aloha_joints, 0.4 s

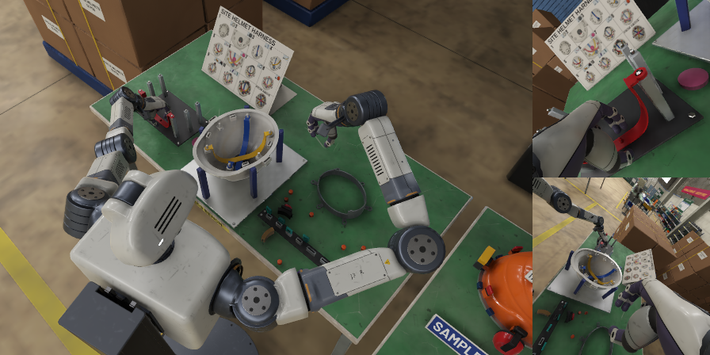R joints 100 47 -75 94 107 -76 -13, 550 -150 1205, 0 0 -100, 45 89 0, 32, tips 15 23 124, 23 70 125, 7 71 125, -10 40 66, -21 39 59. L joints 54 29 36 19 24 -59 -70, 659 552 793, 4 -1 -100, -96 26 -4, 34, tips 15 -22 125, 24 -71 126, 7 -71 125, -10 -40 66, -21 -39 59. Torso joints 730. Base. Camera -177 -377 2113, 50 27 -83, 47 -88 0
[0.938, 0.509, 0.625, 0.338, 0.413, -1.023, -1.223, 0.35, 0.015, -0.022, 0.125, 0.024, -0.071, 0.126, 0.007, -0.071, 0.125, -0.010, -0.040, 0.066, -0.021, -0.039, 0.059, 1.746, 0.826, -1.302, 1.645, 1.873, -1.326, -0.225, 0.34, 0.015, 0.023, 0.124, 0.023, 0.070, 0.125, 0.007, 0.071, 0.125, -0.010, 0.040, 0.066, -0.021, 0.039, 0.059, 0.730, 0.000, 0.000, 0.000]

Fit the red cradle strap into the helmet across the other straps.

[0.944, 0.511, 0.622, 0.326, 0.414, -1.017, -1.225, 0.24, 0.015, -0.028, 0.125, 0.024, -0.065, 0.126, 0.007, -0.066, 0.125, -0.010, -0.040, 0.066, -0.021, -0.039, 0.059, 1.746, 0.827, -1.302, 1.647, 1.873, -1.325, -0.224, 0.34, 0.016, 0.024, 0.124, 0.023, 0.070, 0.125, 0.006, 0.071, 0.125, -0.010, 0.040, 0.066, -0.021, 0.039, 0.059, 0.730, 0.000, 0.000, 0.000]
